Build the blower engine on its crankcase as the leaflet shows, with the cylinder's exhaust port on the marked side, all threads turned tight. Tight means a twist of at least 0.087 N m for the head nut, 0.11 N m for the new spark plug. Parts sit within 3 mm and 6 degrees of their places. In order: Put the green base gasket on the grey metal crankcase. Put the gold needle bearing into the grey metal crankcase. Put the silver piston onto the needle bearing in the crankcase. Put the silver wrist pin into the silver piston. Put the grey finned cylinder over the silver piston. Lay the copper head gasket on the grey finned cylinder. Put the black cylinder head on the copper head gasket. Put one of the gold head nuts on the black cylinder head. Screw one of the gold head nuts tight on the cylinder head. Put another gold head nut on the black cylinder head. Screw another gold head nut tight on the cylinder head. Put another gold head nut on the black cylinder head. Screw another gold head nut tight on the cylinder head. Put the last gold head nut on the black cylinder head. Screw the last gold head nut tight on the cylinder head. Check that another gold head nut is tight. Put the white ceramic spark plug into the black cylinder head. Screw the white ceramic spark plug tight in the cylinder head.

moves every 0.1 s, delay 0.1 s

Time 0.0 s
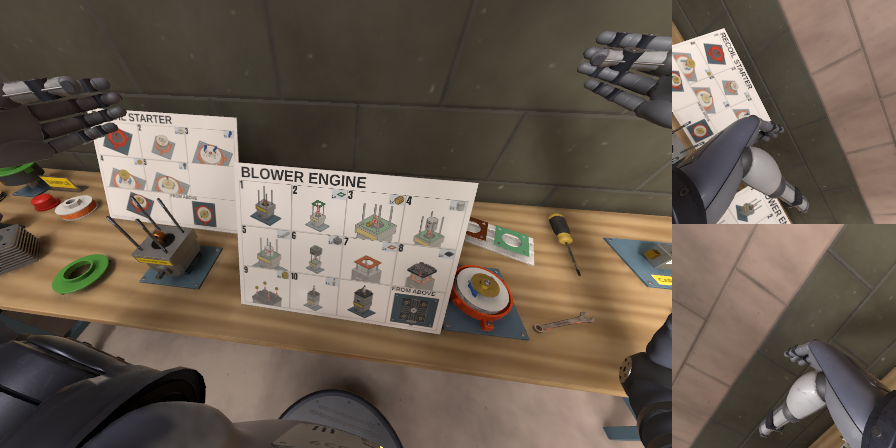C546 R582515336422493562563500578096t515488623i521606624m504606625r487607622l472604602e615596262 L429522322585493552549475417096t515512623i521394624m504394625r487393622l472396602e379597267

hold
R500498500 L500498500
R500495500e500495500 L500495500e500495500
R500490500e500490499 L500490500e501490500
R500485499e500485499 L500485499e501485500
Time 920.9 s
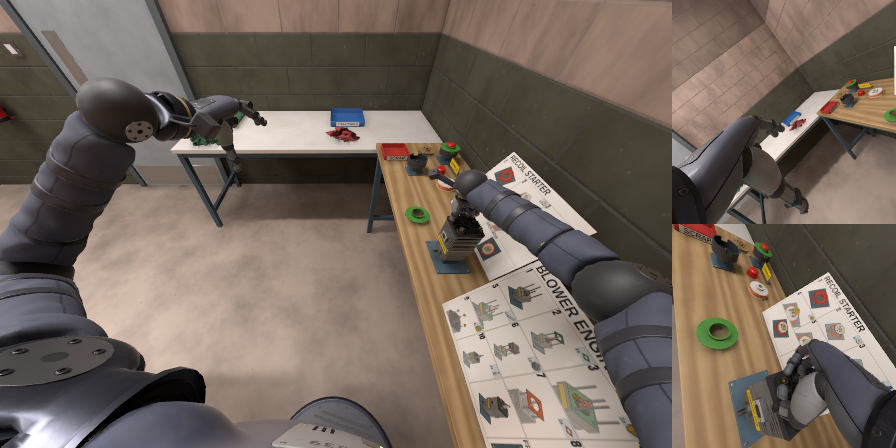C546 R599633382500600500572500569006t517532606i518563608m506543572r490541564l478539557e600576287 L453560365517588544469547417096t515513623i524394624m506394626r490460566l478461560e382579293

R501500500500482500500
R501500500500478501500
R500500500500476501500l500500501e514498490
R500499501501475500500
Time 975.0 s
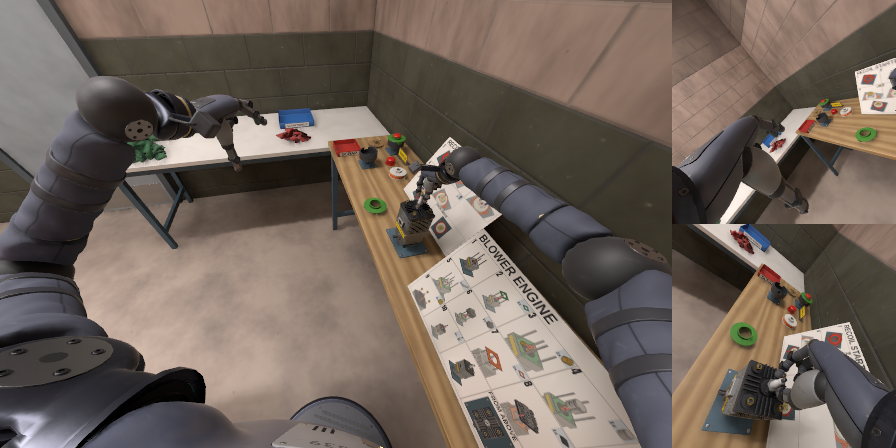C546 R571620394501600503502497600001t507536625i524559626m506545569r490542562l478541555e595569292 L453559365517588544469547417096t515513623i524394624m506394626r490460566l478461560e382579294

Rt507511499i497490498
Rt510512498i495487497
Rt510507499i496492498
Rt510507498
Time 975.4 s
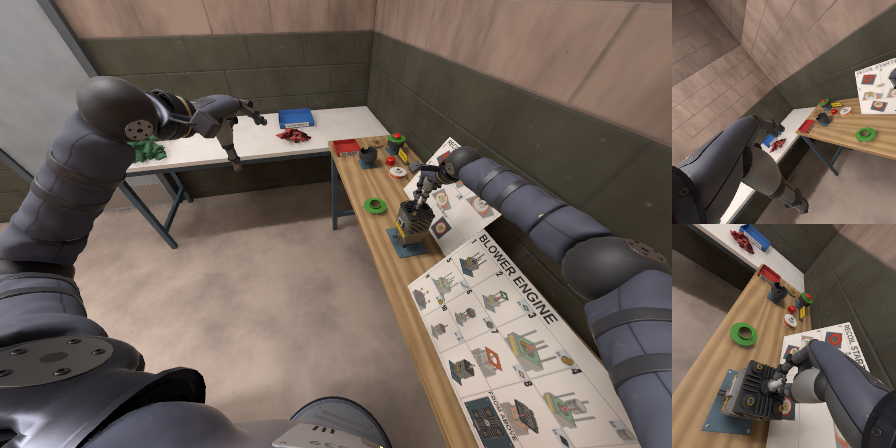C546 R571620394501600503502497600000t508541625i524554626m506545569r490542562l478541555e595569292 L453559365517588544469547417096t515513623i524394624m506394626r490460566l478461560e382579294

Rt510508498i497492496
Rt510509497i497491496
Rt510510497
Rt510511496i497490496
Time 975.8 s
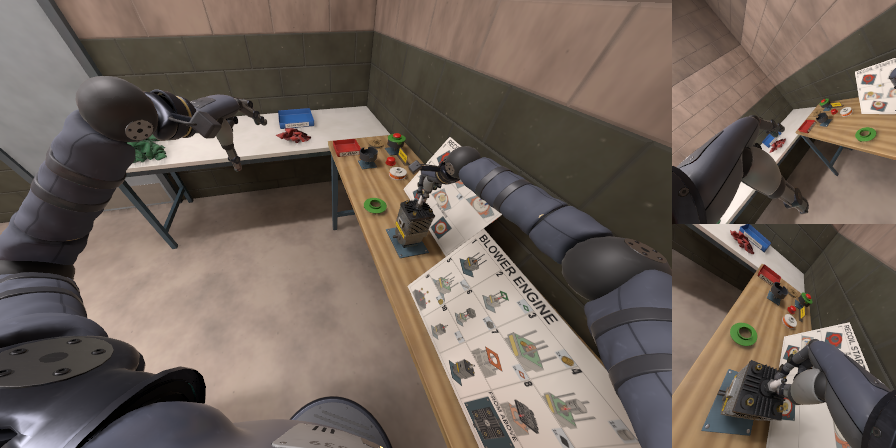C546 R571620394500600503502497600000t510540625i521556626m506545569r490542562l478541555e595569292 L453559365517588544469547417096t515513623i524394624m506394626r490460566l478461560e382579294

Rt510512496i498489496
hold
hold
Rt505499500i498501500
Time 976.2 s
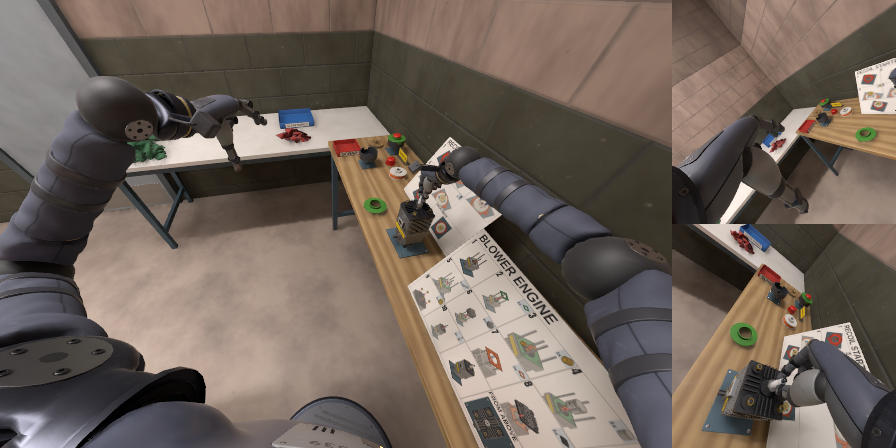C546 R571620394501600503502497600000t512538625i517557626m506545569r490542562l478541555e595569292 L453559365517588544469547417096t515513623i524394624m506394626r490460566l478461560e382579294

Rt505496500i499504500
Rt504495500i499505500
Rt499497499i502504499
Rt493500500i507501500
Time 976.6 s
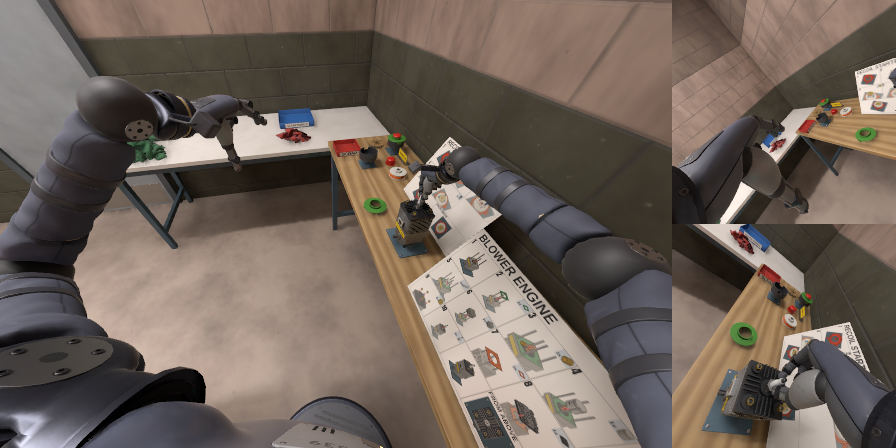C546 R571620394501600503502497600004t517534625i516561626m506545569r490542562l478541555e595569292 L453559365517588544469547417096t515513623i524394624m506394626r490460566l478461560e382579294

Rt489503500i509497500
Rt491505500i509495500
Rt497507499i504494499
Rt504510499i498491498
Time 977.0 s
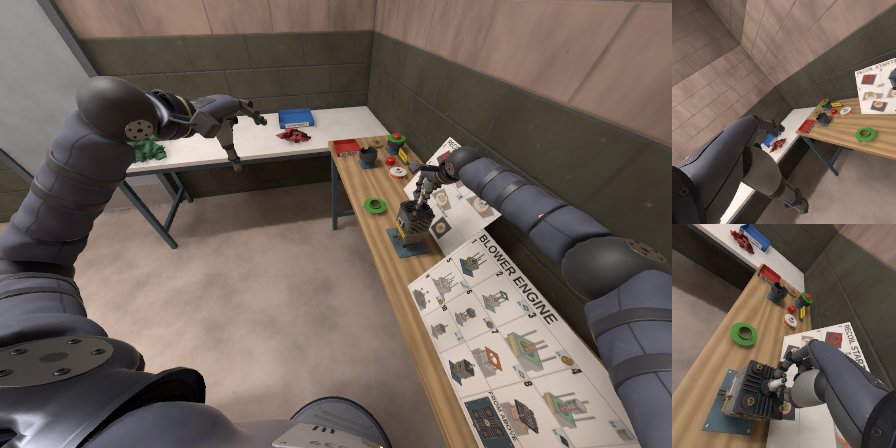C546 R571620394501600503502497600000t506537625i526558626m506545569r490542562l478541555e595569292 L453559365517588544469547417096t515513623i524394624m506394626r490460566l478461560e382579294

Rt509512498i495488497
Rt511508499i495491498
hold
Rt510508498i497492497
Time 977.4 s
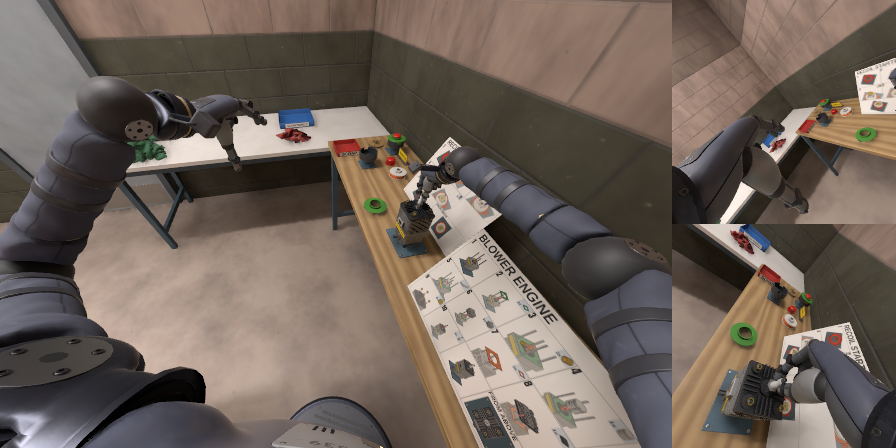C546 R571620394501600503502497600000t509541625i523554626m506545569r490542562l478541555e595569292 L453559365517588544469547417096t515513623i524394624m506394626r490460566l478461560e382579294

Rt510509497
Ri497491496
Rt510511496i497490495
Rt510512496
